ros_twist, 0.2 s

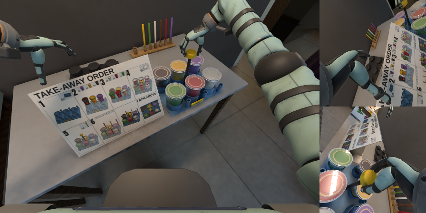R 620 -133 239, 0 0 -100, -1 100 0, 44, tips 13 7 105, 20 63 105, 5 63 105. L 417 295 325, 0 -1 -100, -97 24 0, 81, tips 13 24 95, 18 -102 96, 3 -103 97. Base. Head 0 52. Camera 110 1 583, 55 0 -83, 0 -100 0

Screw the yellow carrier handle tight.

right_twist: {linear: {x: 0.003, y: -0.001, z: -0.002}, angular: {x: 0.00, y: 0.01, z: -0.83}}
right_gripper: {position: 0.040}
right_thumb: {thumb_x: 0.002, thumb_y: 0.022, thumb_z: 0.000}
right_index: {index_x: 0.000, index_y: 0.000, index_z: 0.000}
right_middle: {middle_x: 0.000, middle_y: 0.006, middle_z: 0.001}
left_twist: {linear: {x: 0.002, y: 0.003, z: -0.001}, angular: {x: 0.00, y: 0.00, z: 0.00}}
left_gripper: {position: 0.081}
left_thumb: {thumb_x: 0.000, thumb_y: 0.000, thumb_z: 0.000}
left_index: {index_x: 0.000, index_y: 0.000, index_z: 0.000}
left_middle: {middle_x: 0.000, middle_y: 0.000, middle_z: 0.000}
cmd_vel: {linear: {x: 0.000, y: 0.000}, angular: {z: 0.00}}
head: {pan: 0.00, tilt: 0.00}
